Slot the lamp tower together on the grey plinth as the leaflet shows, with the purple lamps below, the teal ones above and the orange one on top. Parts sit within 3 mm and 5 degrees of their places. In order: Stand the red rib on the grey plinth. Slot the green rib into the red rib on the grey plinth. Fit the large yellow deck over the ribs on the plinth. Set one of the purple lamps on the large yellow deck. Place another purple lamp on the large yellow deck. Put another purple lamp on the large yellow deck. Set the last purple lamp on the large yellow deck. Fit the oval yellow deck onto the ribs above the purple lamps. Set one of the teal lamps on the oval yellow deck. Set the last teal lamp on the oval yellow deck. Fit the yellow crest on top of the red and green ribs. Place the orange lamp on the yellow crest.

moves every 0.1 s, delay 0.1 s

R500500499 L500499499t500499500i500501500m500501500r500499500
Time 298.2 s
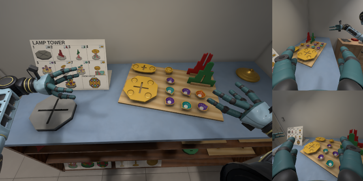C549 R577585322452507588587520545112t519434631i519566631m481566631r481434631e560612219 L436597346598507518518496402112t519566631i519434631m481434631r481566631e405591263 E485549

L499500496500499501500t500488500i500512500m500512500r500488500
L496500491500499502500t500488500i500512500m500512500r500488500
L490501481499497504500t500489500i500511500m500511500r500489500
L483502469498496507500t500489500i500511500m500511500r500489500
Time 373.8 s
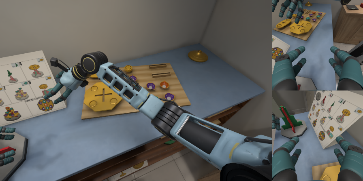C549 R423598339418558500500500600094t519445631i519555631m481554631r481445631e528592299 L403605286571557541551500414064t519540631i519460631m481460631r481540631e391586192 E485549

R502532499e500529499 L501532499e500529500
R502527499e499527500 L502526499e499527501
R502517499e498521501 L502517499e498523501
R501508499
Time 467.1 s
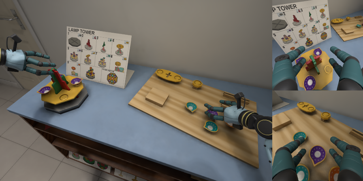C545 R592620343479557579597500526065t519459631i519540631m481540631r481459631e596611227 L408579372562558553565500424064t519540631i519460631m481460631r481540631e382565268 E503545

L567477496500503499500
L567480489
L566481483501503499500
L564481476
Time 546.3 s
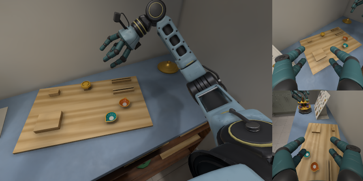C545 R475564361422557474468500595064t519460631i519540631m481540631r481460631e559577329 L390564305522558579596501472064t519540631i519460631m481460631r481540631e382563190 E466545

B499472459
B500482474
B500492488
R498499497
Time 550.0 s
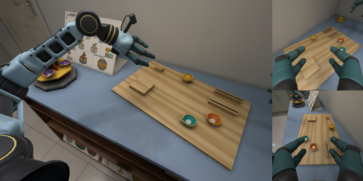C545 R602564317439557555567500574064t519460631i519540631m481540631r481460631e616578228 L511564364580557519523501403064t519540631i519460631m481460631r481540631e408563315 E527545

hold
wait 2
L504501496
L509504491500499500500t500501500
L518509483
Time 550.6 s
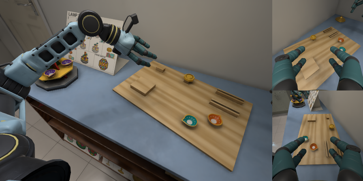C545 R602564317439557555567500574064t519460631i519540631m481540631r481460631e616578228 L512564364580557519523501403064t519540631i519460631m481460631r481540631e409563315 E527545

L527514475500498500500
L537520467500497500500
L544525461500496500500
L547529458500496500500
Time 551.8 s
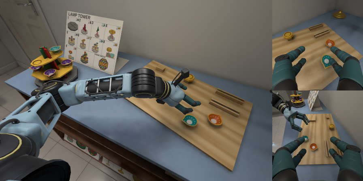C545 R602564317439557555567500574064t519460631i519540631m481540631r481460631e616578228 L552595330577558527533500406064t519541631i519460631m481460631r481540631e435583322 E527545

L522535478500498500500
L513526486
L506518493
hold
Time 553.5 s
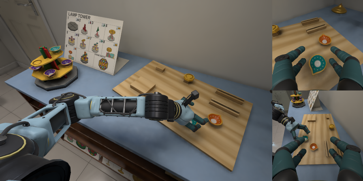C545 R602564317439557555567500574064t519460631i519540631m481540631r481460631e616578228 L558607324577558529535500406064t519541631i519460631m481460631r481540631e441590319 E527545

L498515500
L498515500e497503497
L498512499
L499507499
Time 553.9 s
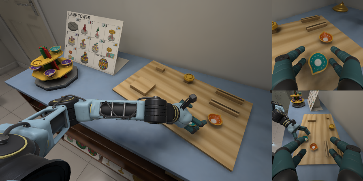C545 R602564317439557555567500574064t519460631i519540631m481540631r481460631e616578228 L557611324577557529536500407064t519541631i519460631m481460631r481540631e440592318 E527545

hold
hold
Lt500495500i500505500m500505500r500495500
hold
Lt500495500i500505500m500505500r500495500
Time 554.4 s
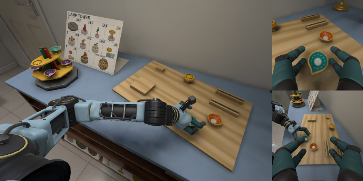C545 R602564317439557555567500574064t519460631i519540631m481540631r481460631e616578228 L557612324577557529536500407063t519540631i519461631m481460631r481540631e440592317 E527545

Lt500495500i500505500m500505500r500495500
Lt500498500i500503500m500503500r500497500
Lt500497500i500505500m500505500r500495500
Li500503500m500503500r500497500
Lt500496499i500504499m500504499r500496499
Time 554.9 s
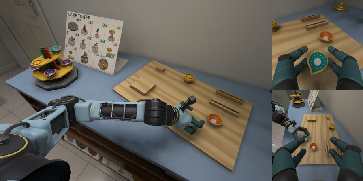C545 R602564317439557555567500574064t519460631i519540631m481540631r481460631e616578228 L557612324577557529536500407049t519533631i519468631m481467631r481533631e440592317 E527545

Lt500499500i500499500m500501500r500499500
Li500499500
Lr500499500
hold
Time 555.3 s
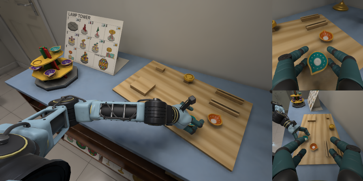C545 R602564317439557555567500574064t519460631i519540631m481540631r481460631e616578228 L557612324577557529536500407047t519532631i519469631m481467631r481533631e440592317 E527545

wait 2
Lm500502501
L499498499r500498500
L499496499r500498499
L499491499m500502500
L499485500r500498499
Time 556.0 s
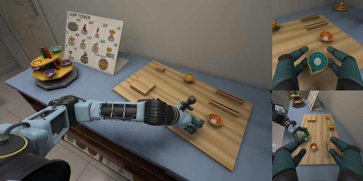C545 R602564317439557555567500574064t519460631i519540631m481540631r481460631e616578228 L557612324577557529536500407047t519532631i519469631m481468632r481532631e440592318 E527545

L499476500
L499471499m500502499r500497500
L499472499m500503499
L499477499
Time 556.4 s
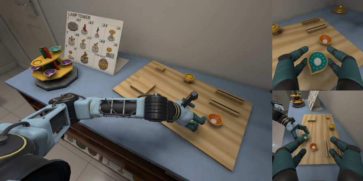C545 R602564317439557555567500574064t519460631i519540631m481540631r481460631e616578228 L557604324577557529536500407047t519532631i519469631m481468632r481532631e441589319 E527545

L499485499
hold
hold
Lr500497500
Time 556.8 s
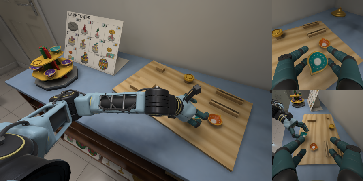C545 R602564317439557555567500574064t519460631i519540631m481540631r481460631e616578228 L557600324577557529536500407047t519532631i519469631m481468631r481532631e442588320 E527545

hold
hold
L494498502501499500500r500497500e495496502
L488497506501498500500m500503499
L476493513500495500500
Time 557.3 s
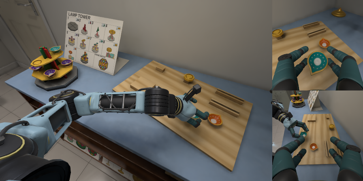C545 R602564317439557555567500574064t519460631i519540631m481540631r481460631e616578228 L556599325576557530536500407047t519532631i519469631m481468631r481532631e441587321 E527545

L464490519500493500500
L452486526500490500500
L444484530500489500500e449479494
L439483532500488500500e445473490
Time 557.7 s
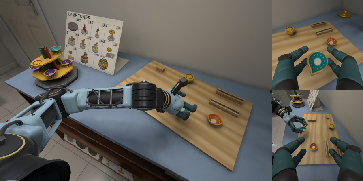C545 R602564317439557555567500574064t519460631i519540631m481540631r481460631e616578228 L545596331574557536543500410047t519532631i519469631m481468631r481532631e433585320 E527545

L437483533500488500500e443468486
L437483533500487500500m500502500r500496500e443466481
L436484533500487500500e445462476
L436484532500487501500
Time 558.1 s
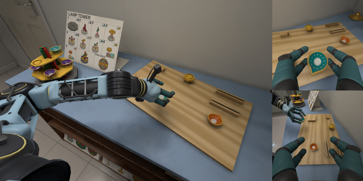C545 R602564317439557555567500574064t519460631i519540631m481540631r481460631e616578228 L523590344568557547557500418047t519531631i519469631m481468631r481532631e410573314 E527545

L435484531500487501500
L435484530500487501500
L434485530500488500500m500503500r500497499
L434485529500488500500
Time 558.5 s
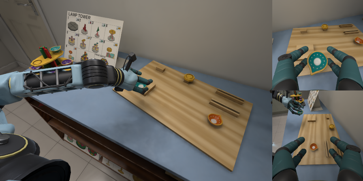C545 R602564317439557555567500574064t519460631i519540631m481540631r481460631e616578228 L502585354561557555568500426047t519531631i519469631m481468631r481531631e395557302 E527545

L434486528500487500500
L433486527501487500500
L433487526501487501500e486461456
L432487525500487501500
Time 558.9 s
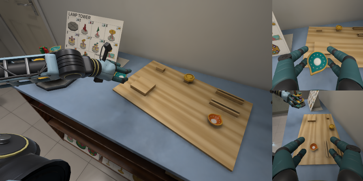C545 R602564317439557555567500574064t519460631i519540631m481540631r481460631e616578228 L483582363554557562576500435047t519531631i519469631m481468631r481531631e389544291 E527545

L432488523500487500500m500504500
L431488523500487500500
L431488522500487500500m500504499
L431488521500487501500r500498500
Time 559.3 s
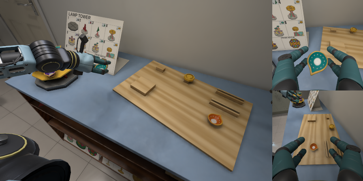C545 R602564317439557555567500574064t519460631i519540631m481540631r481460631e616578228 L458578372543557570585500448047t519531631i519469631m481468631r481531631e387531275 E527545

L431488519500487501500
L430488518500487501500
L429488518500487500500
L429488517500488500500
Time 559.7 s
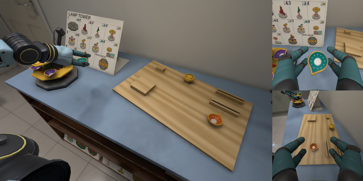C545 R602564317439557555567500574064t519460631i519540631m481540631r481460631e616578228 L436574378533557575592500460047t519531631i519469631m481469631r481532631e387528268 E527545

L429488516500488500500m500503500
L429488515500487501500r500497499
L429489514500487501500
L429489514500487501500
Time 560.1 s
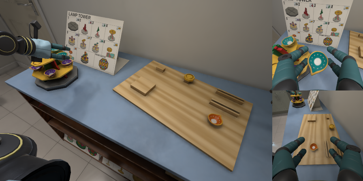C545 R602564317439557555567500574064t519460631i519540631m481540631r481460631e617578228 L416571384524557578596500471047t519531631i519469631m481469631r481532631e386531266 E527545

L430490513501487500500
L433493513501488500500m500503500
L437499512500489501500
L448507509500490501500r500496500
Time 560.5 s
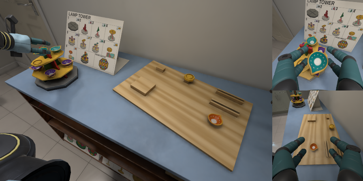C545 R602564317439557555567500574064t519460631i519540631m481540631r481460631e617578228 L393568388514557581599499484047t519531631i519469631m481469631r481532631e385534267 E527545

L461516507500492501500
L476521503m500502500
L488522501
L496520500r500497500
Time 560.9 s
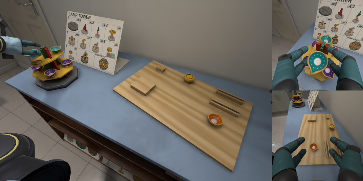C545 R602564317439557555567500574064t519460631i519540631m481540631r481460631e617578228 L381573391507557582600500492047t519531631i519469631m481468631r481531631e384537269 E527545

L499516499m500503499
L500512499
L501507499
hold
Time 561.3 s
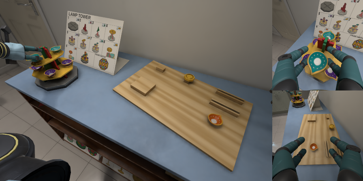C545 R602564317439557555567500574064t519460631i519540631m481540631r481460631e617578228 L380579391506557582600500492047t519531631i519469631m481468631r481532631e384538270 E527545

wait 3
L500499498
hold
L501500498
L502501498500501499500
L502502498
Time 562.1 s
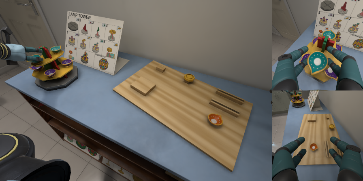C545 R602564317439557555567500574064t519460631i519540631m481540631r481460631e617578228 L380580391506557582600500492047t519531631i519469631m481468631r481532631e384538270 E527545

L502502499m500503500
L501502499r500497499
L501502499t500506500i500494500m500497500r500503500
Lt500509500i500491500m500493500r500507500
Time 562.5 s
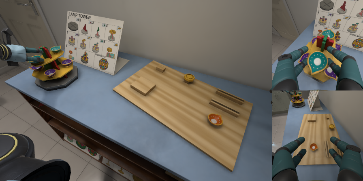C545 R602564317439557555567500574064t519460631i519540631m481540631r481460631e617578228 L380581391507557582600499491047t519531631i519469631m481468631r481532631e384538270 E527545

Lm500491500r500509500
L500500499m500494500r500506500
hold
hold
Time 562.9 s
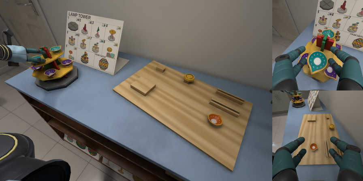C545 R602564317439557555567500574064t519460631i519540631m481540631r481460631e617578228 L381581391508557582600499491063t519540631i519461631m481461631r481539631e384539270 E527545

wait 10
L502499498
hold
hold
hold
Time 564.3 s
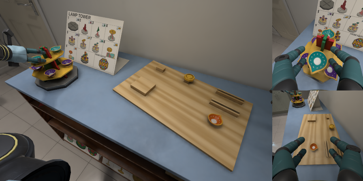C545 R602564317439557555567500574064t519460631i519540631m481540631r481460631e617578228 L381581391507557582600499491064t519540631i519460631m481460631r481540631e384538270 E527545

hold
L500495498
L501491498
L505484498
L511479499500501500500
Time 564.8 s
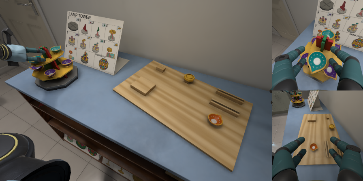C545 R602564317439557555567500574064t519460631i519540631m481540631r481460631e617578228 L381580391507557582600499491064t519540631i519460631m481460631r481540631e384538270 E527545

L524477499500502500500
L538479499500504500500
L554486499500505500500
L565492499500506500500
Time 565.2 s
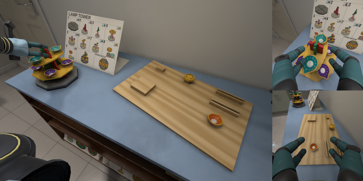C545 R602564317439557555567500574064t519460631i519540631m481540631r481460631e617578228 L391573391510558581599500488064t519540631i519460631m481460631r481540631e385534270 E527545

L571498499500507500500
L574502499501508500500
L574505498501508500500
L574506498500508500500
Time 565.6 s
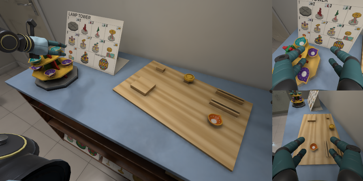C545 R602564317439557555567500574064t519460631i519540631m481540631r481460631e616578228 L414573391515558580598500481064t519540631i519460631m481460631r481540631e387529273 E527545

L574506498500507499500
L574506499500507499500
L574506499500507499500
L574506499501508500500
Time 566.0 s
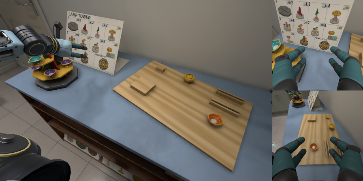C545 R602564317439557555567500574064t519460631i519540631m481540631r481460631e616578228 L435575391521558579597500474064t519540631i519460631m481460631r481540631e388530279 E527545

L573506498501508500500
L573505499501507500500
L573506499500507499500
L573506499500507499500
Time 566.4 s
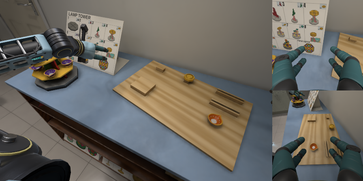C545 R602564317439557555567500574064t519460631i519540631m481540631r481460631e616578228 L462578391528558577594500466064t519540631i519460631m481460631r481540631e391548296 E527545

L572507499501507499500e539567547
L573508498501507500500e545558543
L573508498501507500500
L574509498501507500500
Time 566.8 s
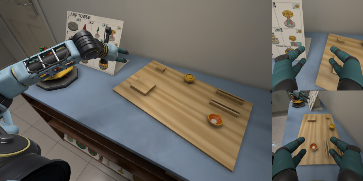C545 R602564317439557555567500574064t519460631i519540631m481540631r481460631e616578228 L483580391533558575591500460064t519540631i519460631m481460631r481540631e400564307 E527545

L574510498500507500500
L574511498500507500500
L573512498500507500500
L573512498501508499500e557514518
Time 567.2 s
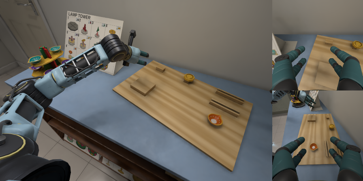C545 R602564317439557555567500574064t519460631i519540631m481540631r481460631e616578228 L507584390538558572588500453064t519540631i519460631m481460631r481540631e418576318 E527545

L572513499501507499500e557510515
L571513499501507499500e558506512
L571514499501507500500e558505508
L571514499501508500500e559503504
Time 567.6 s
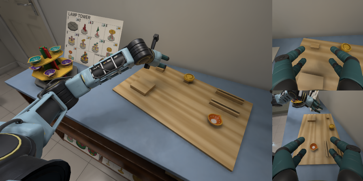C545 R602564317439557555567500574064t519460631i519540631m481540631r481460631e616578228 L533588390544558568584500445064t519540631i519460631m481460631r481540631e442580324 E527545

L571515499501507500500e560499501
L571515499501507499500e560496498
L569516499500507499500
L565517499500507499500
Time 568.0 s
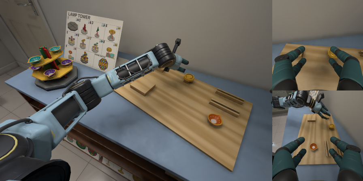C545 R602564317439557555567500574064t519460631i519540631m481540631r481460631e616578228 L557593390549558565579500439064t519540631i519460631m481460631r481540631e462579324 E527545

L555518499500506499500
L543518499501504499500
L526516499
L512513500
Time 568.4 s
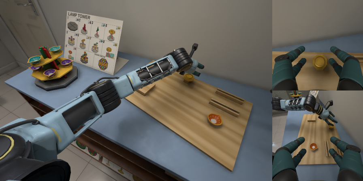C545 R602564317439557555567500574064t519460631i519540631m481540631r481460631e616578228 L573599390553558562576500435064t519540631i519460631m481460631r481540631e476577320 E527545

hold
L499505501500501500500
L498501500
hold
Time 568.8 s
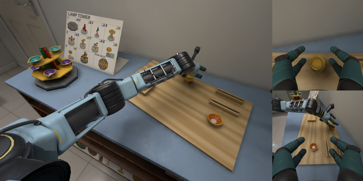C545 R602564317439557555567500574064t519460631i519540631m481540631r481460631e616578228 L575601390553558562575501434064t519540631i519460631m481460631r481540631e478577320 E527545

hold
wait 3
L497500500
hold
L497500500
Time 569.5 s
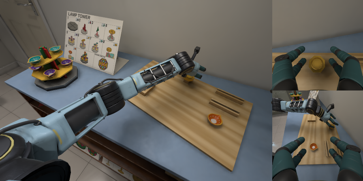C545 R602564317439557555567500574064t519460631i519540631m481540631r481460631e616578228 L574601390553558561575501434064t519540631i519460631m481460631r481540631e478577320 E527545

hold
L498499500
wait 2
L498502499
L498506499500499499500
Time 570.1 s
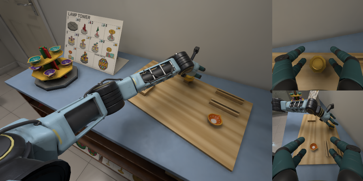C545 R602564317439557555567500574064t519460631i519540631m481540631r481460631e616578228 L574601390554558561575501434064t519540631i519460631m481460631r481540631e477577320 E527545

L498512499
L498517499
L498517499
L498514499
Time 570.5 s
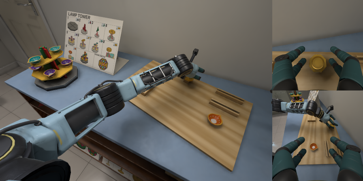C545 R602564317439557555567500574064t519460631i519540631m481540631r481460631e616578228 L574605390553558562576500435064t519540631i519460631m481460631r481540631e477579319 E527545

hold
hold
hold
Lt500494500i500506500m500506500r500494500
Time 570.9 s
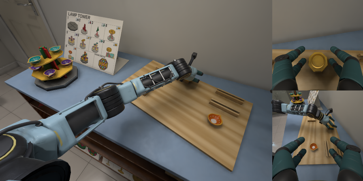C545 R602564317439557555567500574064t519460631i519540631m481540631r481460631e616578228 L574608390553558562576500435064t519540631i519460631m481460631r481540631e477580318 E527545

Lt500488500i500512500m500512500r500488500
Lt500488500i500512500m500512500r500488500
Lt500488500i500512500m500512500r500488500
Lt500500499i500502499m500503499r500497499
